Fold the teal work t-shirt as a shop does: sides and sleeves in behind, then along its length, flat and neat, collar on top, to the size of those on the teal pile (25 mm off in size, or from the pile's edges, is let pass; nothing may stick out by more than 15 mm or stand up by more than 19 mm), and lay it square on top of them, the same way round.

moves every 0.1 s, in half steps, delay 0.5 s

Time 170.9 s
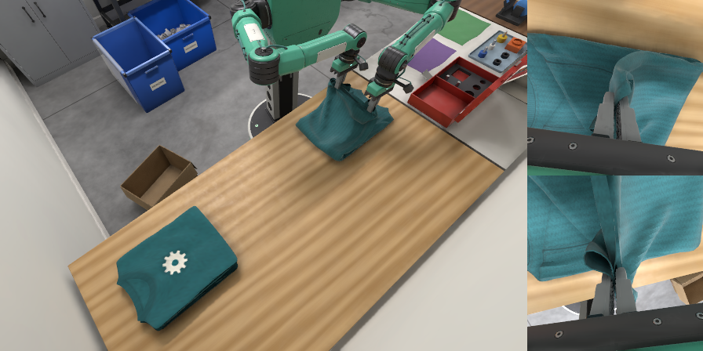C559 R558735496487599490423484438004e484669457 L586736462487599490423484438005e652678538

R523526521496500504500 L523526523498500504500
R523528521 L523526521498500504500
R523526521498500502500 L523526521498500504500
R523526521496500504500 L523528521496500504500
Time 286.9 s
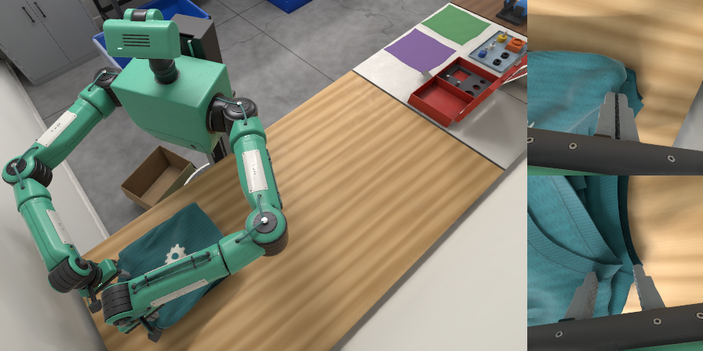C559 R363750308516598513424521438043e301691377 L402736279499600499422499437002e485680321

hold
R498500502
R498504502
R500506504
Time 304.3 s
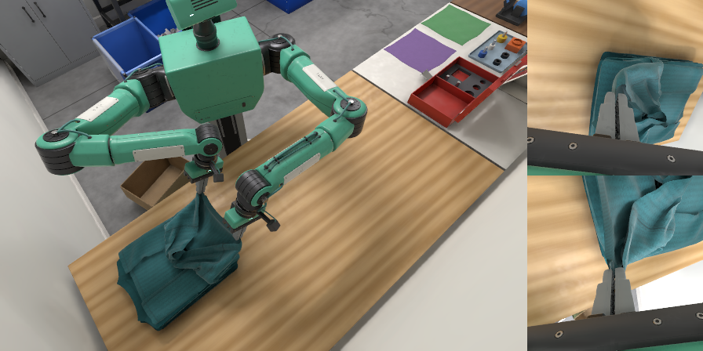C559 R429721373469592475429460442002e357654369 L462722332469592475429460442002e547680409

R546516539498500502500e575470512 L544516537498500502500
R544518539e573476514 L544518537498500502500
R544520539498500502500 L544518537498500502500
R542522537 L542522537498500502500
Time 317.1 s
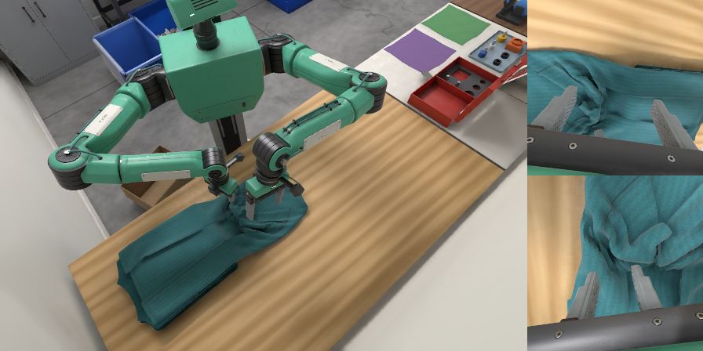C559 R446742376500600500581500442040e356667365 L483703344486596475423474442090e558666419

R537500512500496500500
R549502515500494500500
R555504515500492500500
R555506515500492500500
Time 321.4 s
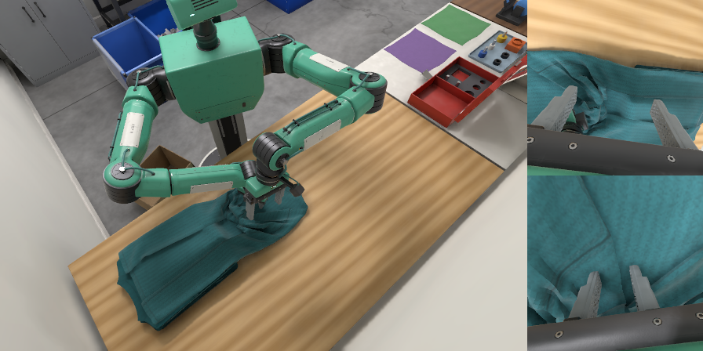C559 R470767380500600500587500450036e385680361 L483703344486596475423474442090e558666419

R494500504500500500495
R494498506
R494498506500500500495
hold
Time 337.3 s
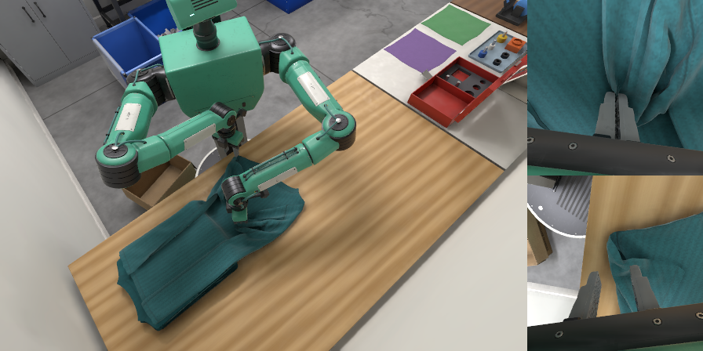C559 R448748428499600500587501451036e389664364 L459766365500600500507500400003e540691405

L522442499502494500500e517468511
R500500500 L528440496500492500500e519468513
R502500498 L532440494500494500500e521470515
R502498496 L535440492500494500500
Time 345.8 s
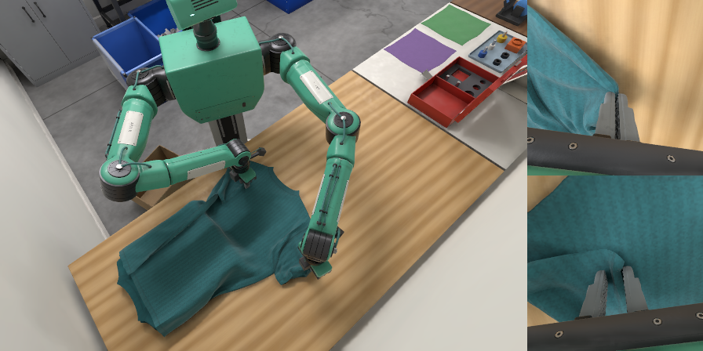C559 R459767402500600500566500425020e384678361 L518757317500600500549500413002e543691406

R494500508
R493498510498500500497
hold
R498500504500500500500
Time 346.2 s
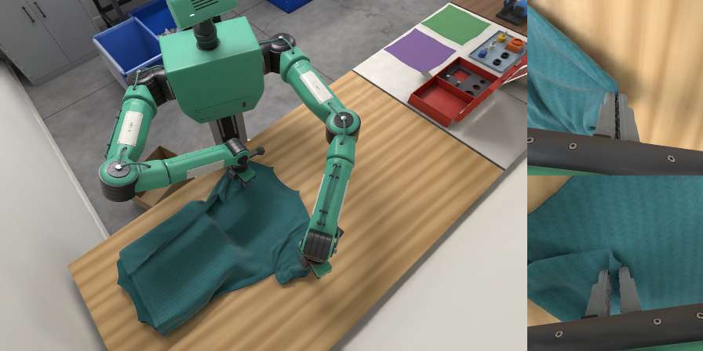C559 R458767403500600500566500425011e383678361 L518757317500600500549500413002e543691406

hold
hold
hold
R500492500500502500500
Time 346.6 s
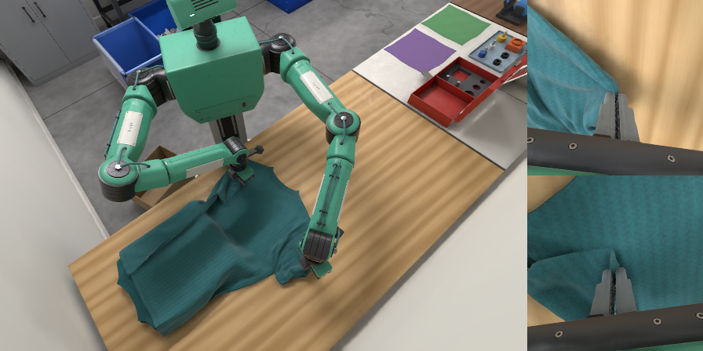C559 R457766404500600499566499425004e383678361 L518757317500600500549500413002e543691406

R500484498500504500500
R502474494500506500500
R504468492500506500500
R507466486500508500500
R509466484502512502500
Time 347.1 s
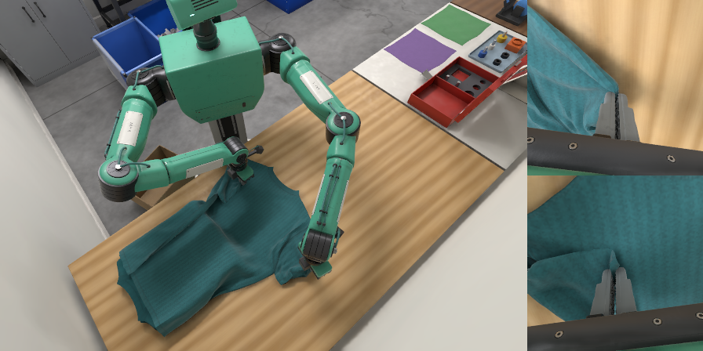C559 R457766404500600500566500425004e383678361 L518757317500600500549500413002e543691406

R509466479504514502500
R511468475506516504500
R512470469508518504500
R514474465508518504500
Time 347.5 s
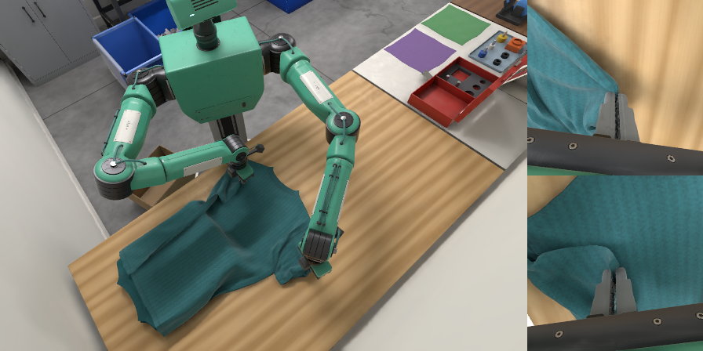C559 R458761403500600500563500422004e381675361 L518757317500600500549500413002e543691406

R514478463508516504500e496498500
R516484463510516507500e504498500
R516492463510518505500
R516496463508518504500
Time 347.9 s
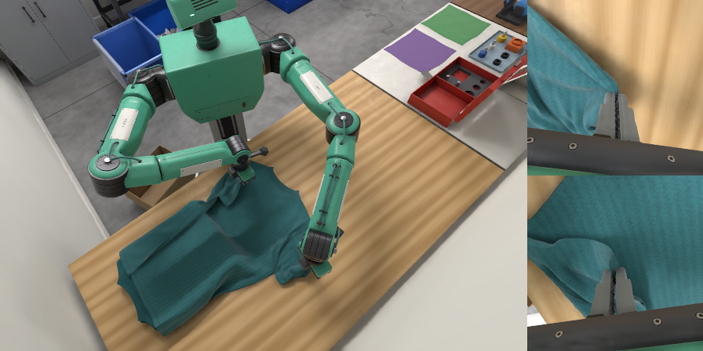C559 R460754397497600504553505416004e380672362 L518757317500600500549500413002e543691406

R516500463508516504500
R518504463510516503500
R518506463510516503500
R516506463508516502500
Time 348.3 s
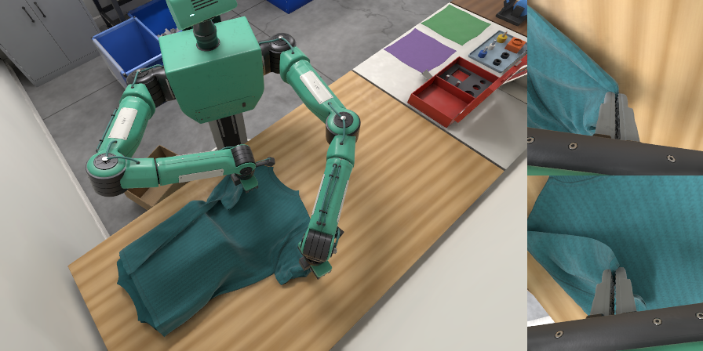C559 R463750389495599512542513410004e379671362 L518757317500600500549500413002e543691406

R518508465510516503500
R518512467510516503500
R516516469510514503500
R514520471510512503500
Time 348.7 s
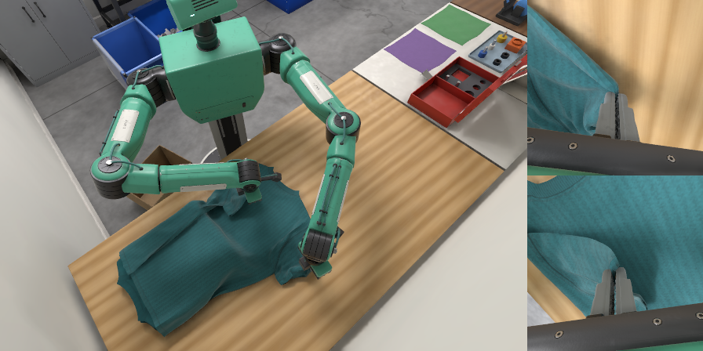C559 R467751380494598520530521407004e380674361 L518757317500600500549500413002e543691406

R513520475510508501500
R511520481508506500500
R507518486506506502500
R504512492504504502500
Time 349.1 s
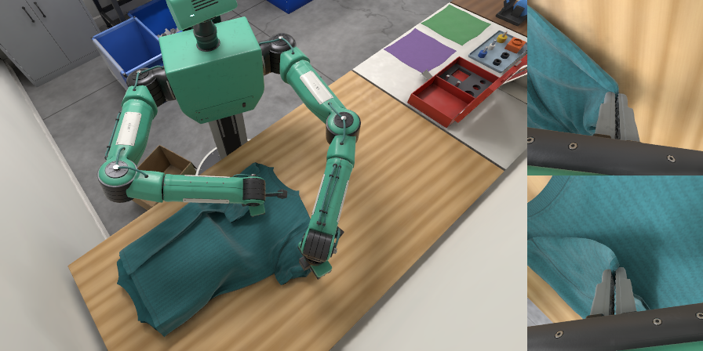C559 R471753373494596528519529406004e383678361 L518757317500600500549500413002e543691407

R502506496502502500500
hold
hold
hold
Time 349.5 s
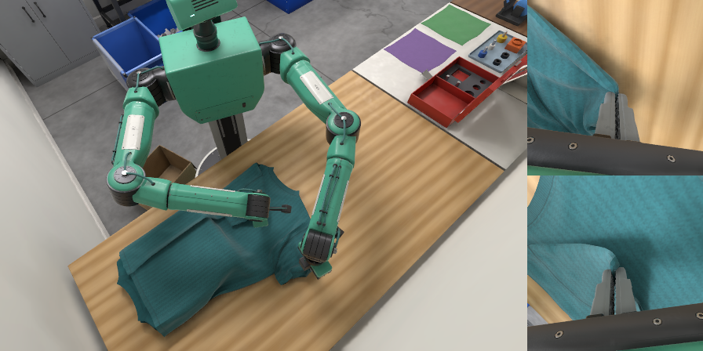C559 R474758367495593536513536408004e386684361 L518757317500600500549500413002e543691407

hold
R500502500
R500506498502502500500
R502510496
R502510496502500500500
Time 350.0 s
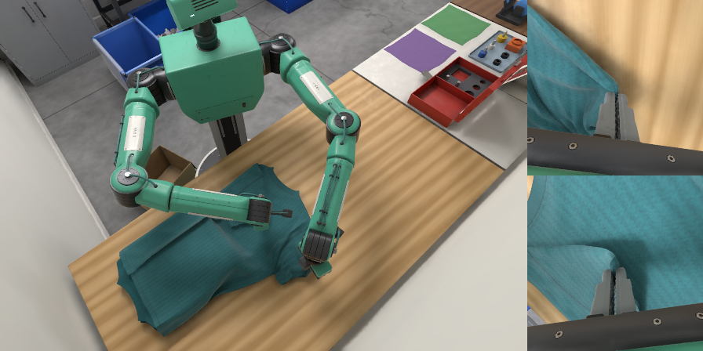C559 R474759366495593537512537408003e387686361 L518757317500600500549500413002e543691407

R502510496502500500500
R500508496502500500500
R500508496502500500500
R500508496502500500500
R500506498
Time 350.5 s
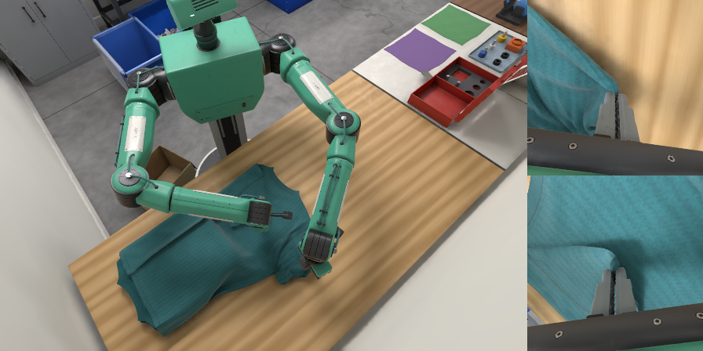C559 R475761365495592538511538408003e388687361 L518757317500600500549500413002e543691407

hold
hold
hold
R500490494500500500512
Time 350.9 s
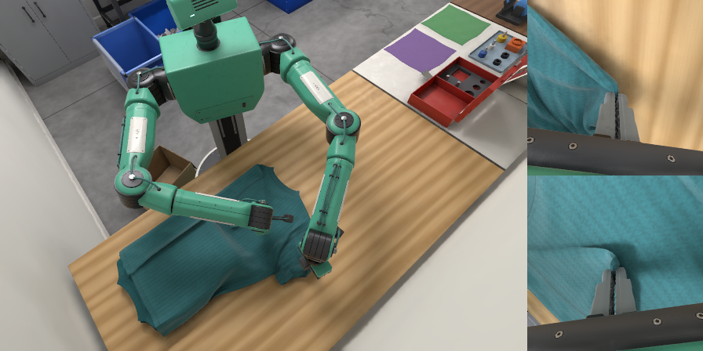C559 R475763364495592540511540409003e389689361 L518757317500600500549500413002e543691407

R501480484498500500500
R502472472490502499500e508478500
R498466466484504499514e502468500
R488452473484508499500e480460501
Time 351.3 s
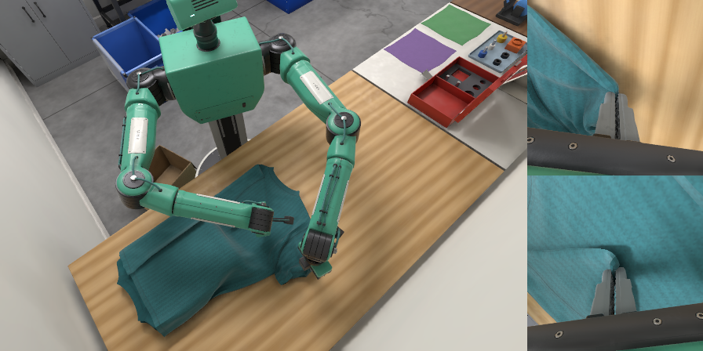C559 R475764364495591540511540409003e390690361 L518757317500600500549500413002e543691407

R475440483486512499500e466458500
R467430488486514499500e458450502
R464426492486516499500
R464430496486516499500
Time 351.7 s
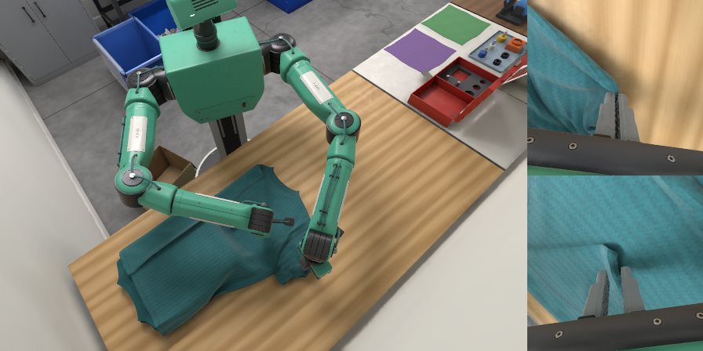C559 R476760359496593536510536407026e390687361 L518757317500600500549500413002e543691407

R462434496486516499500
R458444496486516499500
R456456495486518495530
R456466495488520491500
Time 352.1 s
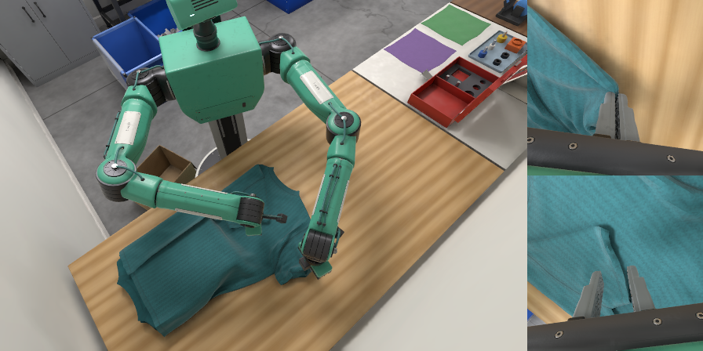C559 R470747355499597526502526403029e383677361 L518757317500600500549500413002e543691407

R456470495491520487500
R454472493491522485500
R452472495491522485500
R450472497491522485500
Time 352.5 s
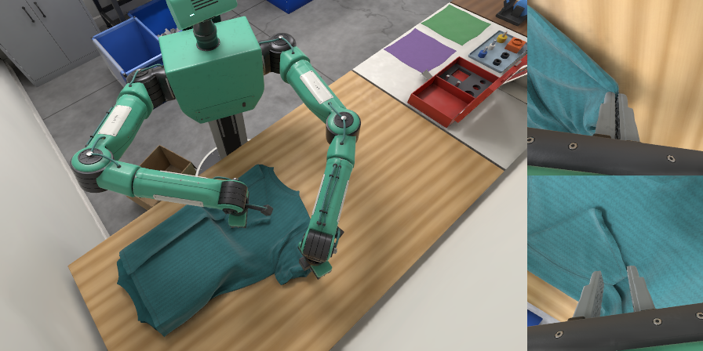C559 R462734353503599515490515402029e371666363 L518757317500600500549500413002e543691406

R448474499489520485500e422494530
R444474497489520485500e422496534
R442476499491522485500e422504536
R440478499491522485500e420508539
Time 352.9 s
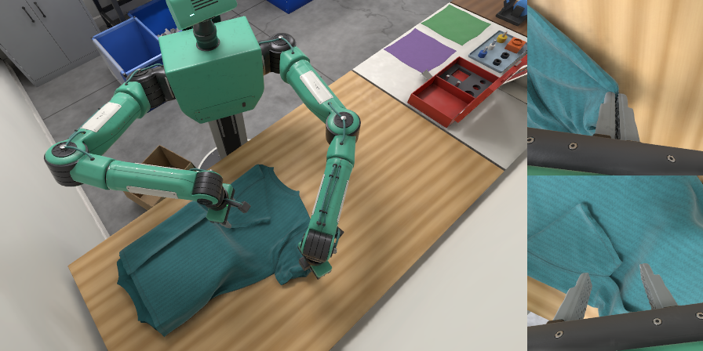C559 R452728352514599505475509404059e356663366 L518757317500600500549500413002e543691406

R438478498491522485500
R436480500491522485500
R436482502489522485500
R432482502489522485500
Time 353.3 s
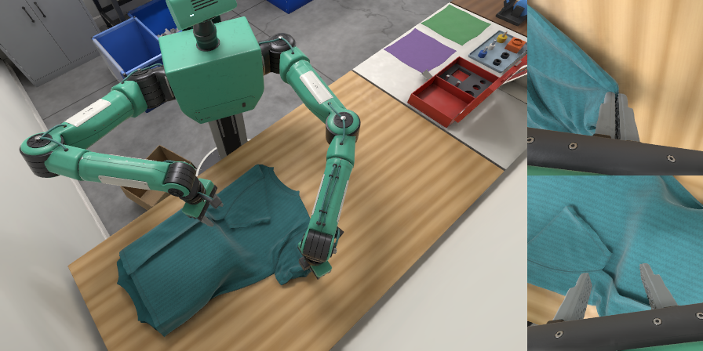C559 R440722351525597494461505408059e338662373 L518757317500600500549500413002e543691406

R430484502491522485500
R428486502491522485500
R426488502489520485500
R430492502491518487500
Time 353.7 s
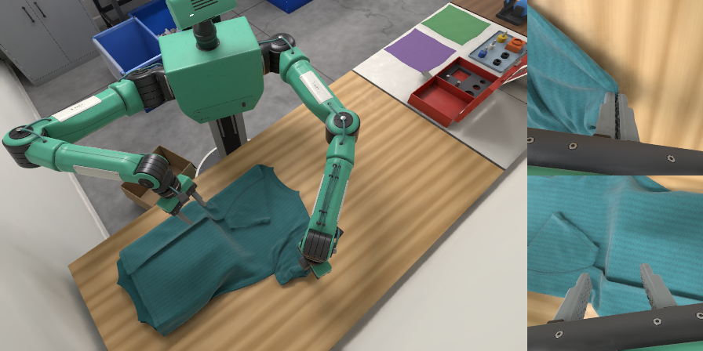C559 R426718350534592483446504416059e320664383 L518757317500600500549500413002e543691406

R440494503493516490500
R454494503494514492500
R468496504496510494500
hold
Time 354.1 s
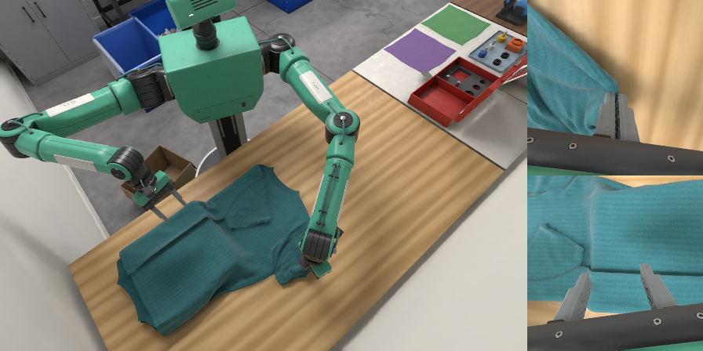C559 R410715350540586469434504425059e303671397 L518757317500600500549500413002e543691406

R498498502
hold
hold
hold
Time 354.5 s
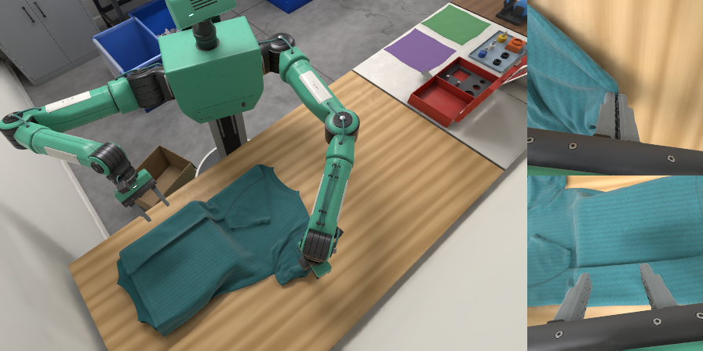C559 R398714350543581460426506433059e292680411 L518757317500600500549500413002e543691406

hold
hold
R504498504
hold
hold
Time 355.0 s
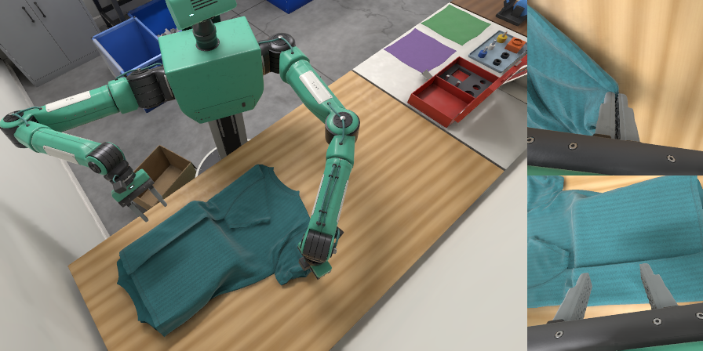C559 R397714350543581459425506434059e291681414 L518757317500600500549500413002e543691406

hold
L498490506
L495480510
L493468516500502500500
L489460519500504500500
L485454523500504500500
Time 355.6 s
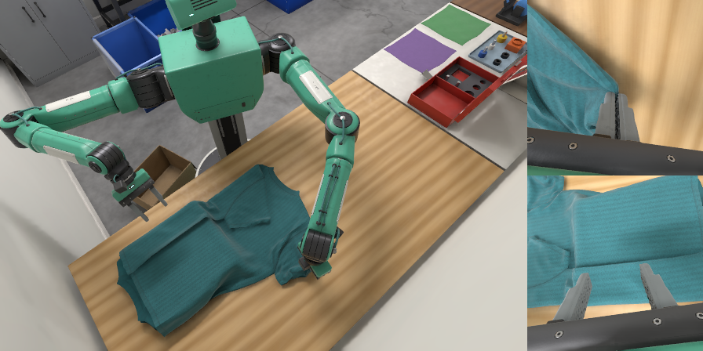C559 R397714350543581459425506434059e291681413 L518757317500600500549500413002e543691406

L482450527500504500500
L478450531500504502500
L478456533500504502500e514474509
L478460533502504500500
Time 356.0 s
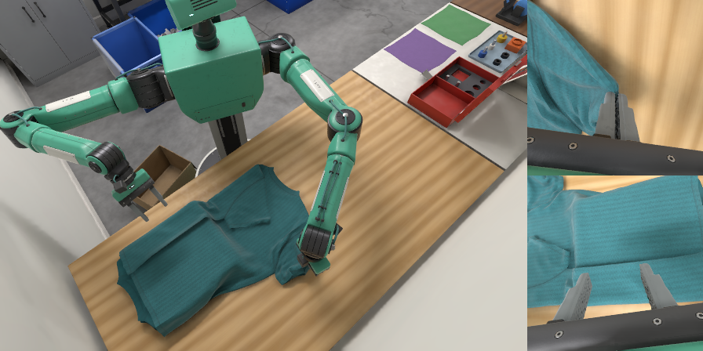C559 R397714350543581459425506434059e291681413 L516752319500600500548500412002e544689407

L476464535502504500500
L474468535500506500500
L474472537500508500500
L472474540500510500500
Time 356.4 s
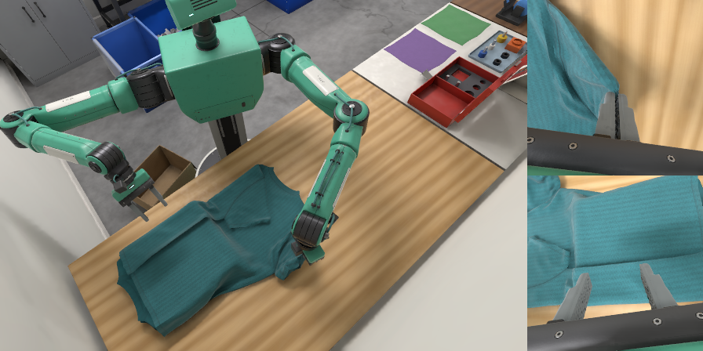C559 R397714350543581459425506434059e291681413 L512742324500600499545500411002e549684410

L469474542500510500500
L467476544500510500500
L465478546502510502500e506484506
L463482546502512502500
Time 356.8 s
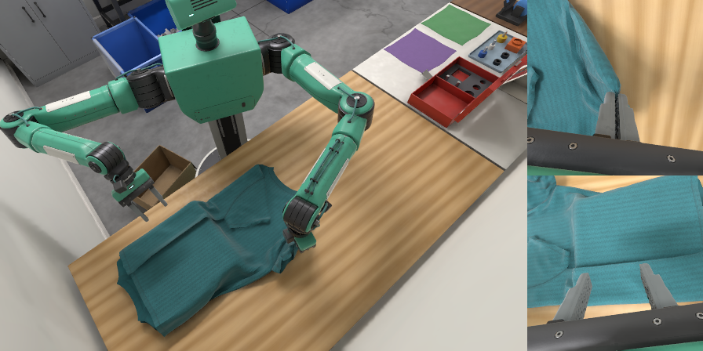C559 R397714350543581459425506434059e291681413 L506735331500600500541500409002e552679412

L465484546500512500500
L467488546500510500500
L467492544500512500500
L467500544496514500500
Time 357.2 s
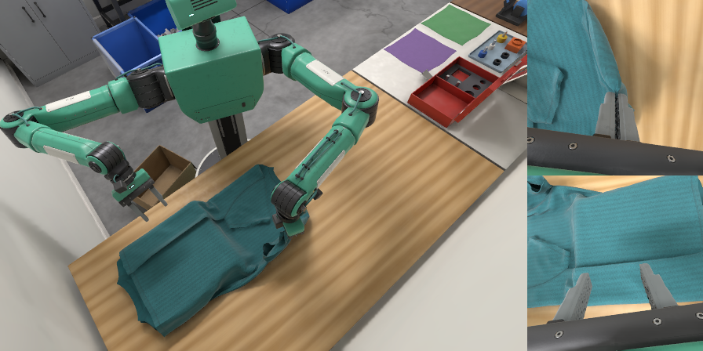C559 R397714350543581459425506434059e291681413 L499730340500600500534500406002e555677414

L467506542492516500500
L467510542492518500500e506500504
L467516542492518500500e506500504
L467520542490518499500
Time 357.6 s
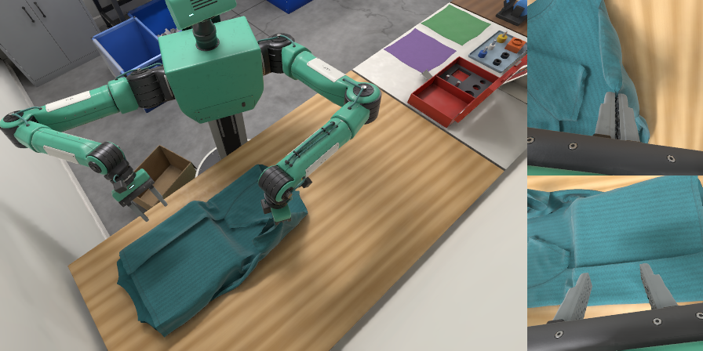C559 R397714350543581459425506434059e291681413 L491727349500600500526500403003e556674416

L469524542490518501500
L470526540492520502500
L472528540492520500500
L470528538492518500500
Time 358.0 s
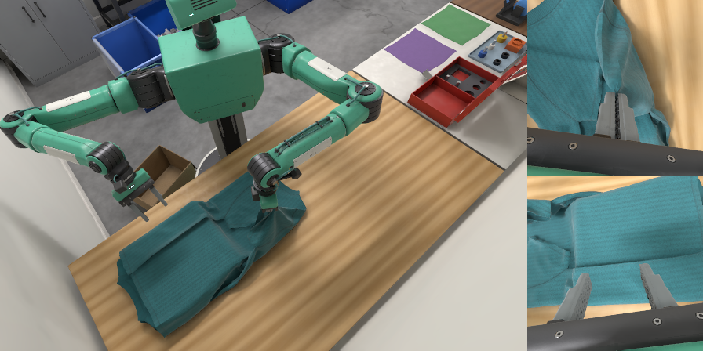C559 R397714350543581459425506434059e291681413 L484729358501600495514495401002e557674417

L472530538490518499500
L472530536490516501500
L474530537490512501500e496510496
L474532535490510503500
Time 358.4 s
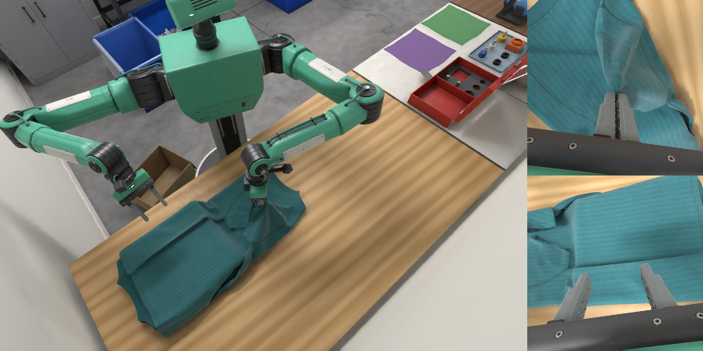C559 R397714350543581459425506434059e291681413 L477735366499599488500488401002e559676417

L476534533488510503500
L478536533488510503500
L478538531488510501500
L480536529490510501500
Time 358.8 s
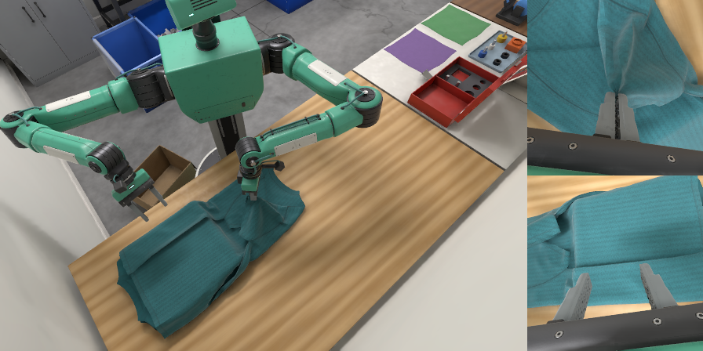C559 R397714350543581459425506434059e291681413 L470741374497598481488481403002e558679417

L483532523492508502500
L487524517494506502500
L491516514496506502500
L498508508
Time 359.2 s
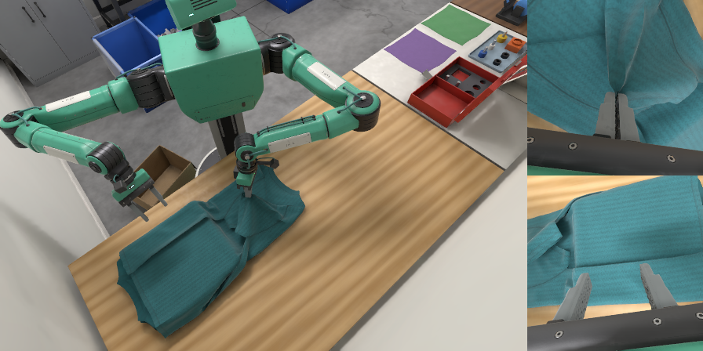C559 R397714350543581459425506434059e291681413 L465749380494596473481472406002e558682416

L502502504498500500500
hold
hold
hold
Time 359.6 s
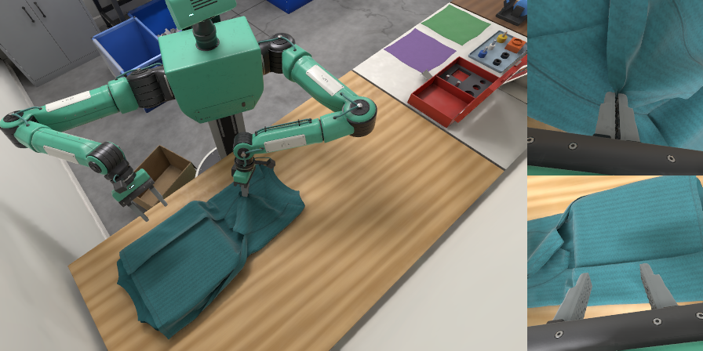C559 R397714350543581459425506434059e291681413 L461756384491594468476467409002e556687414

hold
L502498502
hold
hold
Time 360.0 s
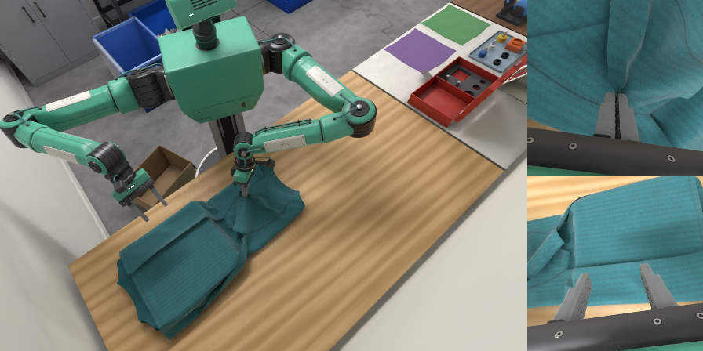C559 R397714350543581459425506434059e291681413 L461757385491594467476466409002e556688414

L502498502
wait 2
R504498492498502500492
R507500480496502502500
R512504467496502502500e513482477
R517506453494504502493
R519506443492506502500
R522508435492506504500
R520508431492506504500
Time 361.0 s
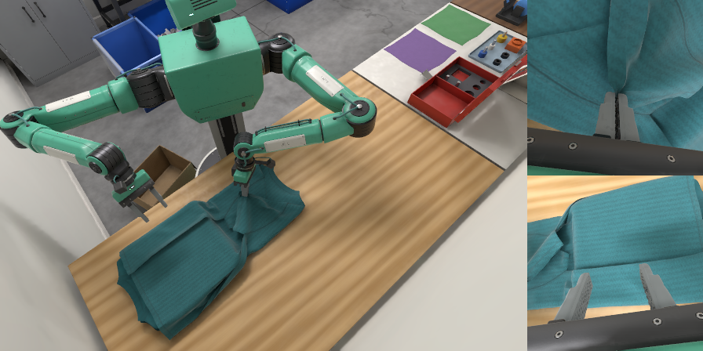C559 R397714349542580458425505434052e291681413 L461757385491594467476466409002e556688415

R522508433490506503500
R522508433490506503500e535486458
R522506433490506501500e538484458
R522506433492506502500
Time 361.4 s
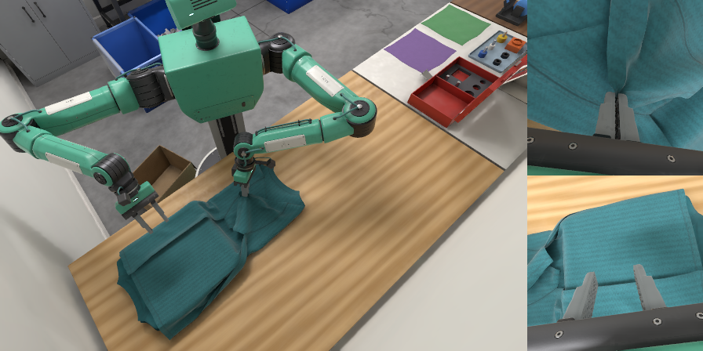C559 R401716338540579454423502437044e295677406 L461757385491594467476466409002e556688415

R522508433492506504500
R520508439492504504500
R517504449492504502500
R510502463494504502500
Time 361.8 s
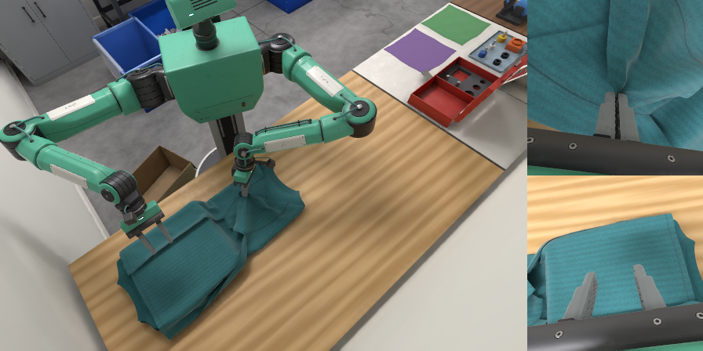C559 R405719322536577447420496440044e303674397 L461757385491594467476466409002e556688414

R507500476496502502500
R505498488e513494491
hold
hold
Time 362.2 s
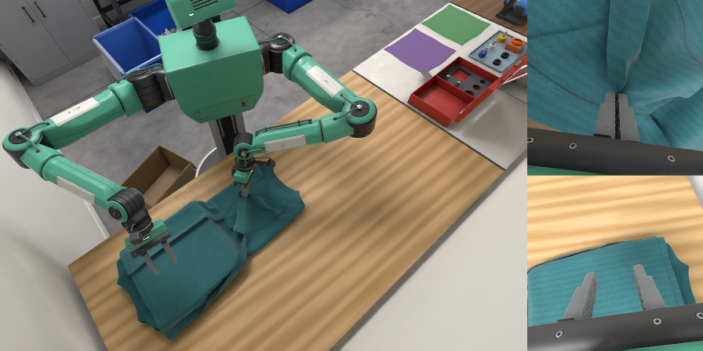C559 R409721308532575442418491443044e311673388 L461757385491594467476466409002e556688414

hold
R500500500500498502495
R500502496500494506500
R499504490501490512500
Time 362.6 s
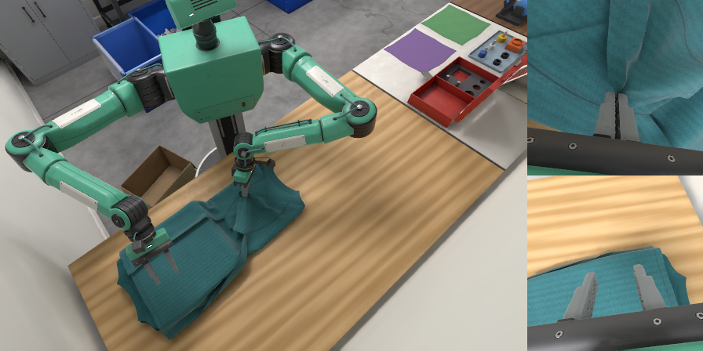C559 R411721303531574440417489445044e315672385 L461757385491594467476466409002e556688414

R499506486503488516500
R499508482503484518500
R497508480503482520500
R495510480503482522500
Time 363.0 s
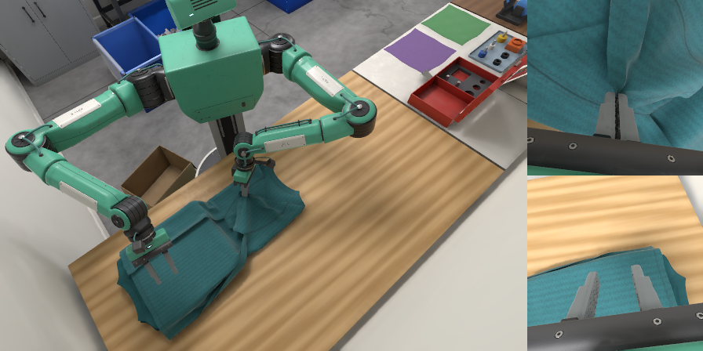C559 R411722302531574440418489444039e315672385 L461757385491594467476466409002e556688414

R497510482503482522500
R497510482505480522500
R497510480505480520500
R497510480503482520500
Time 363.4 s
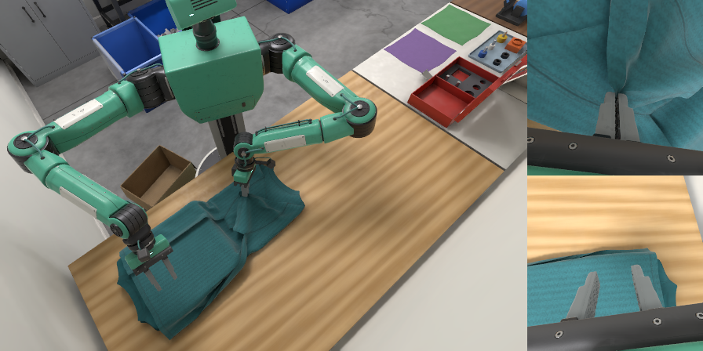C559 R410724298528579445426481435039e318671382 L461757385491594467476466409002e556688415

R497510482503482522500
R497510482503482522500
R497512482503482522500
R497512484503482522500e539494480
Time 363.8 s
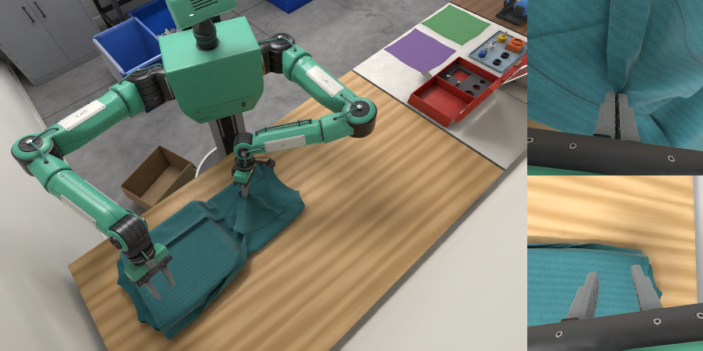C559 R409726294522585451441472424039e324670379 L461757385491594467476466409002e556688414

R497510484503480522500e541492480
R499508484505480520500
R499512484505482522500
R499512484503482522500
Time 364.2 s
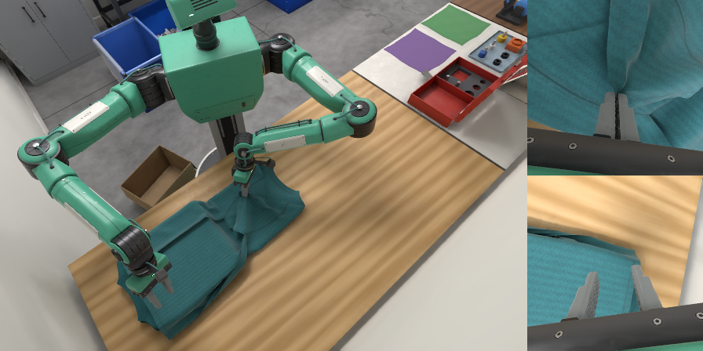C559 R408729289515589456457466416039e330669375 L461757385491594467476466409002e556688414

R501510484503482520500
R501510486505480520500
R501512486505480520500
R501514486505478518500
